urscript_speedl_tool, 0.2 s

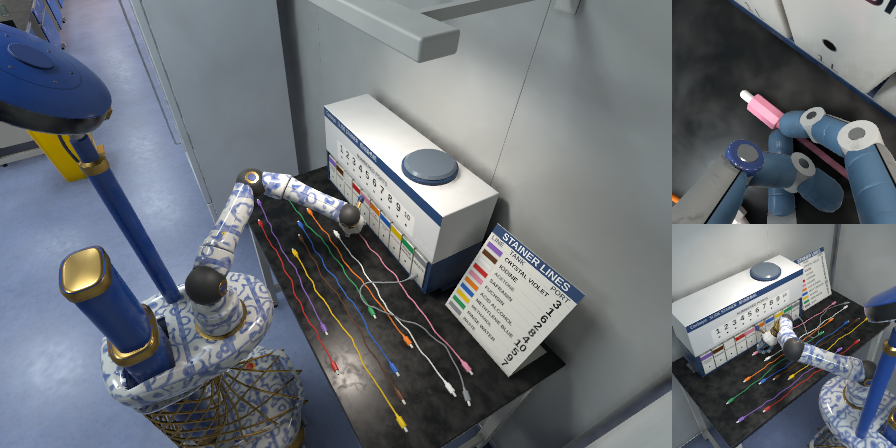R 32 1037 1033, 7 80 60, 58 46 -68, 12, tips 0 28 102, 7 1 143, -7 1 143. Base. Camera 1892, -2 70 71, 100 3 0

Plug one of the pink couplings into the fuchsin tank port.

speedl(in_tool([0.000, 0.000, 0.000, 0.00, 0.00, 0.00]), a=5)
rq_move(255)
set_thumb([0.000, 0.000, -0.005])
set_index([0.002, 0.003, 0.006])
set_middle([0.000, 0.000, 0.000])
set_base([0.000, 0.000, 0.00])
